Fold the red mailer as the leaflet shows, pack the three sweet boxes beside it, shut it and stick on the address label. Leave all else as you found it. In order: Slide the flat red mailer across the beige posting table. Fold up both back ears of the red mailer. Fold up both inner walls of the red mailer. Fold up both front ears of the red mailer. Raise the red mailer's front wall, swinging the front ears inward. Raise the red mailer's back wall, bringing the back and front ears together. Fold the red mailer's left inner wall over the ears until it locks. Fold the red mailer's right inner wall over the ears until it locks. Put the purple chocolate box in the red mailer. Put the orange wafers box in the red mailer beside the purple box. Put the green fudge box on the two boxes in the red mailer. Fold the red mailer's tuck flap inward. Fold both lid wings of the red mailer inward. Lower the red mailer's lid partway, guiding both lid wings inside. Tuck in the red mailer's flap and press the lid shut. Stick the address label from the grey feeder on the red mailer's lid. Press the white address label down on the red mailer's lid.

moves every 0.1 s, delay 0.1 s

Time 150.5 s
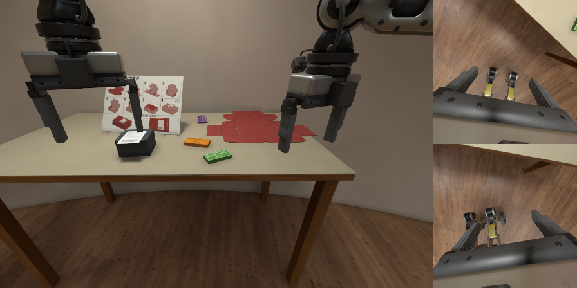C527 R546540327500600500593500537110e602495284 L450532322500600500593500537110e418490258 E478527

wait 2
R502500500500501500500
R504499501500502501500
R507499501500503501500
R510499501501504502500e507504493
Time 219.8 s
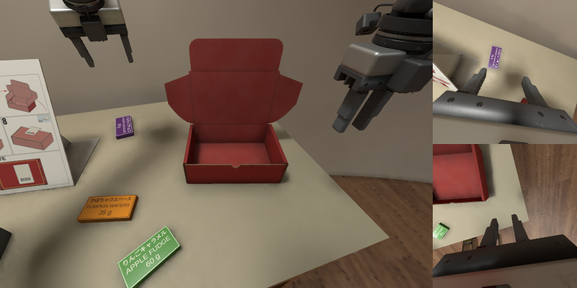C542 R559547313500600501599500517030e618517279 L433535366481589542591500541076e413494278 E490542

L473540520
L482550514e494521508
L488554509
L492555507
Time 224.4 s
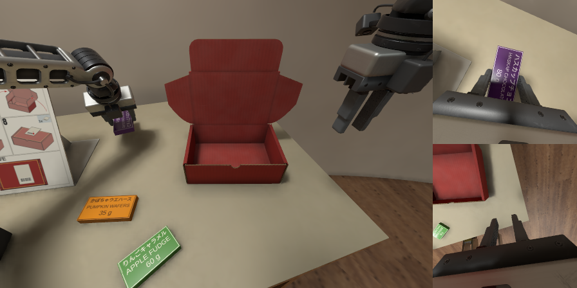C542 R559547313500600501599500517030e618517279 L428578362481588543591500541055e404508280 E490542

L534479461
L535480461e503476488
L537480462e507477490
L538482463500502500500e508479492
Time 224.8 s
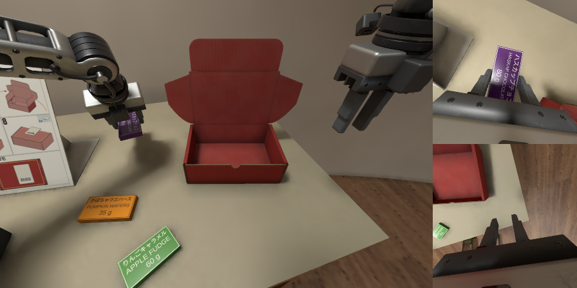C542 R559547313500600500599500517030e618517279 L441570348480588543591500541055e404500276 E490542

L539482464500505500500e509481494
L542483466500507499500e512483496
L545486470499509500500e516486500
L549492481499510500500e525490508
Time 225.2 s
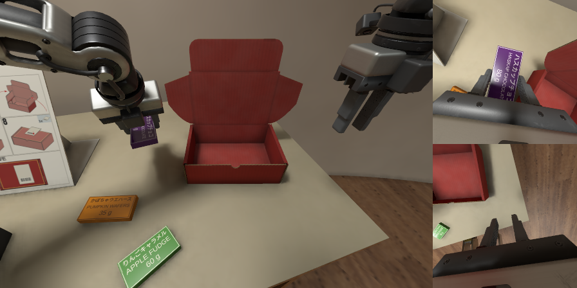C542 R559547313500600501599500517030e618517279 L458563333484588545594500534055e408492273 E490542

L553498493500510500500e533495515
L555505506500510500500e537502521
L554509513500510499500e539508523
L553511517500510499500e539512521
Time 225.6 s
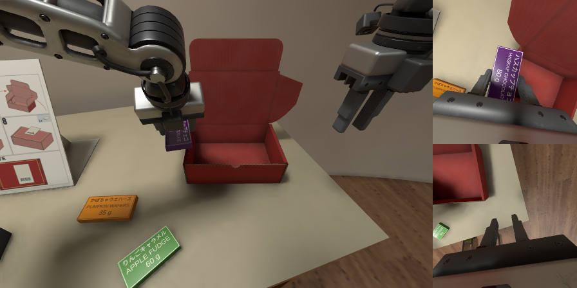C542 R559547313500600501599500517030e618517279 L481563332490588546598500520055e421489278 E490542

L550512517500511500500e538514519
L540512514500511500500
L528511510500510499500
R500500500 L514507505
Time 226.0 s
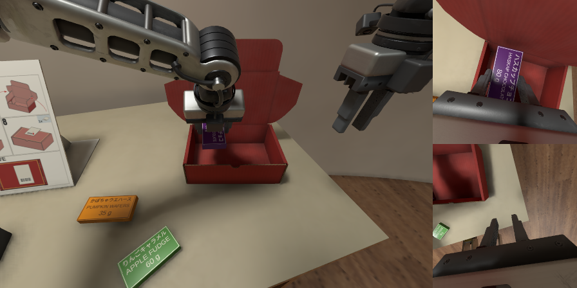C542 R559547313500600501599500517030e618517279 L501569338499589546600500503055e438496287 E490542

L505502502501502500500
hold
hold
hold
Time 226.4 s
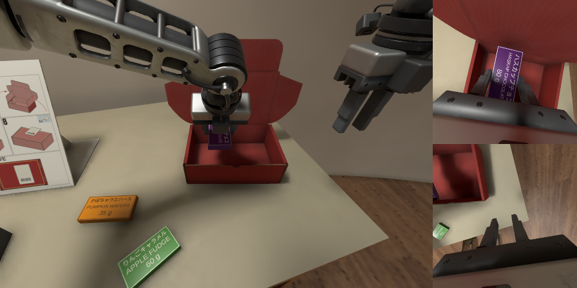C542 R559547313500600501599500517030e618517279 L502569339499588547600500501055e439497288 E490542

hold
L499500500
hold
L499500501
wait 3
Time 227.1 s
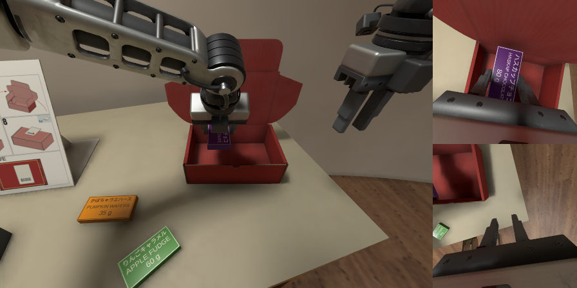C542 R559547313500600501599500517030e618517279 L502569339499588547600500501055e439497288 E490542

L500518499
L499536499
L499545499
L499542500
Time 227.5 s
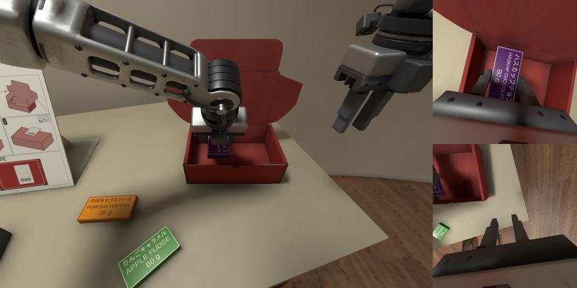C542 R559547313500600501599500517030e618517278 L502579339499588547600500501055e440500290 E490542

L500534500
L500524500499500500509
L500512500
L500504499
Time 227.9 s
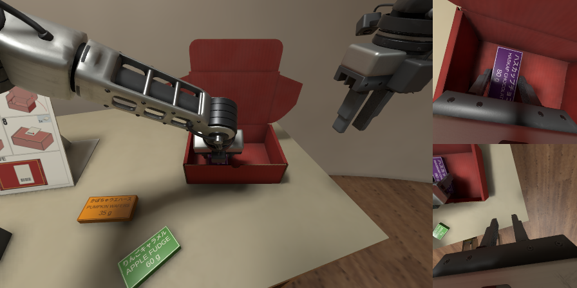C542 R559547313500600501599500517030e618517279 L501592339499589546600500501064e442508293 E490542

hold
hold
hold
L500481500
L500461501500500500504e494477490
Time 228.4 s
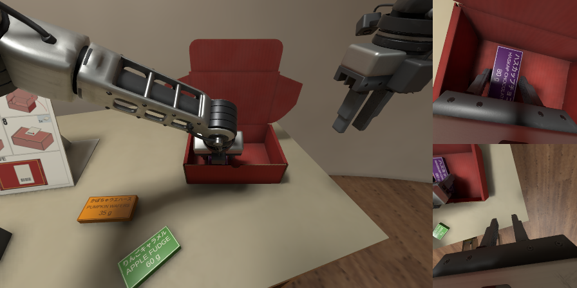C542 R559547313500600501599500517030e618517278 L501592339499589546600500501064e441507293 E490542

L500452501
L498456499500498499500
L488469493497487497500
L477483485494475494503
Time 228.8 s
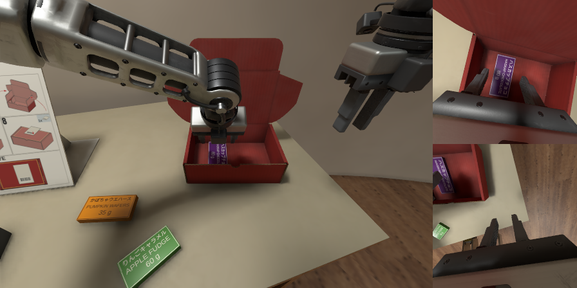C542 R559547313500600501599500517030e618517279 L501575339500589547600500502068e439499289 E490542

L472491482492469492500
L471493481492468492503
L471495481492467492500
L471497481492468492500e480493491
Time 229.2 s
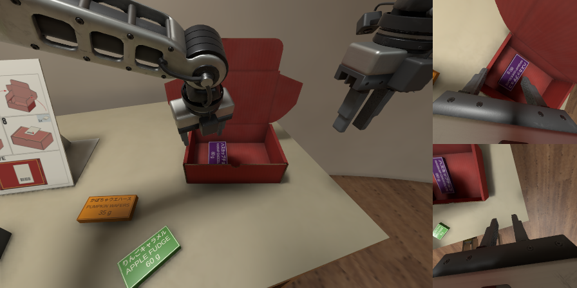C542 R559547313500600501599500517030e618517279 L490569332492593535590492542074e432495286 E490542

L471499481492468492500
L472500480492468493504
L472501480492468493500
L472501480492468492503
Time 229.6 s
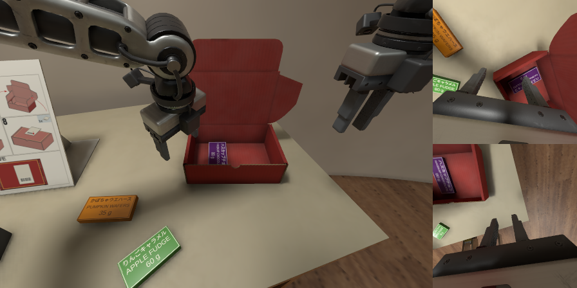C542 R559547313500600501599500517030e618517279 L478568323490598520559490580078e422493282 E490542

L473501480492468492500e473500485
L473502481492469493500e473500483
L474502482494473494500e472502482
L473503482495479495500e472503481
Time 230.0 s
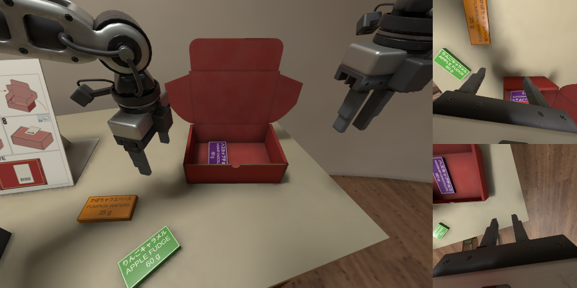C542 R559547313500600501599500517030e618517279 L465569314497600503510497599081e407493273 E490542

L473504482497489497500
L472505483
L472505483
L472506484
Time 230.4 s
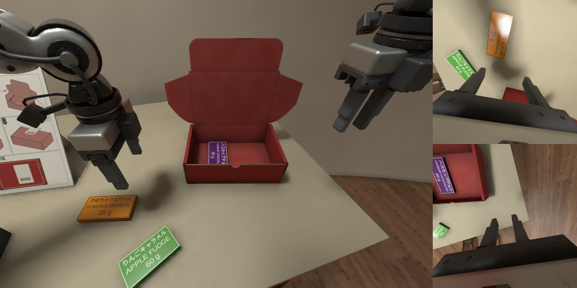C542 R559547313500600501599500517030e618517279 L455570307501600500495500600081e398495267 E490542

L473508484
L474511485
L481512489
L489511493e489514494
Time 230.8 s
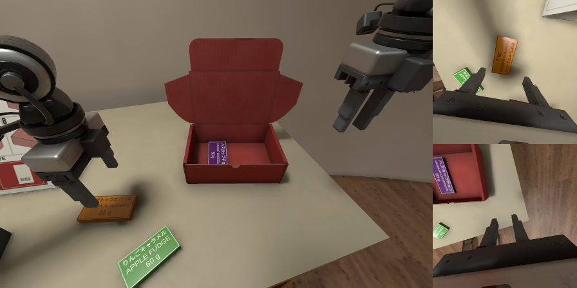C542 R559547313500600501599500517030e618517279 L443574300501600500496500600081e388499257 E490542

L495507497
hold
hold
hold
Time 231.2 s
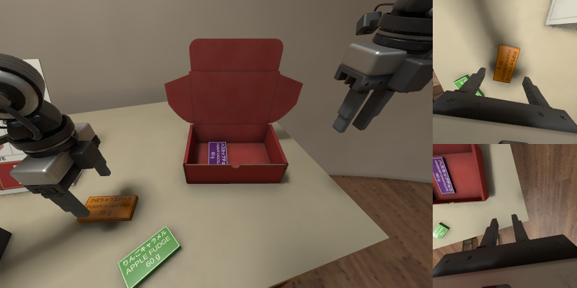C542 R559547313500600501599500517030e618517279 L440577298500600500496500600081e385503255 E490542

hold
L500514501500499500497
L500527501
L500534501500499500497e498519511
L500532501e498521511
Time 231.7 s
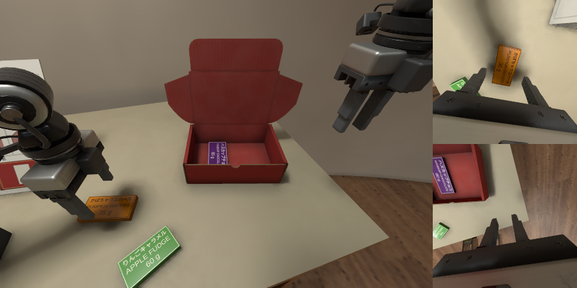C542 R559547313500600501599500517030e618517279 L440583299500600500495500600078e385505257 E490542

L500526501500500500497e500515509
L500518501e501509506
L500509500500500500497
L500503500
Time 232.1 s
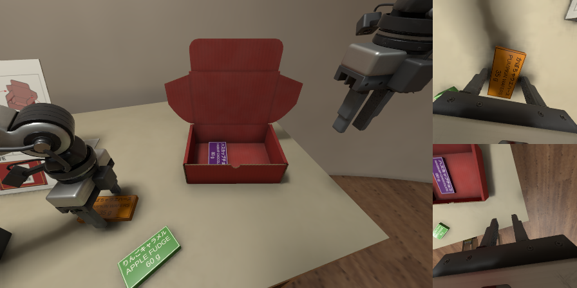C542 R559547313500600501599500517030e618517279 L440594299500600499495501600072e385512261 E490542

L500500500500500500497
hold
L500500500500500500497
hold
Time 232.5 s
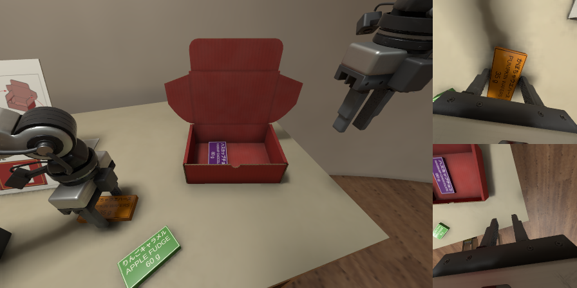C542 R559547313500600501599500517030e618517279 L440594299500600499495501600066e385512261 E490542

L500500500500500500497
hold
L500500500500500500497
hold
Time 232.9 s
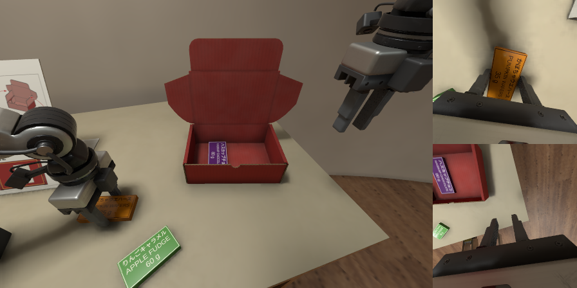C542 R559547313500600501599500517030e618517279 L440594299500600499495501600060e385512261 E490542

L500500500500500500497
hold
L500500500500500500497
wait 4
L500485500
L502471501501502500500
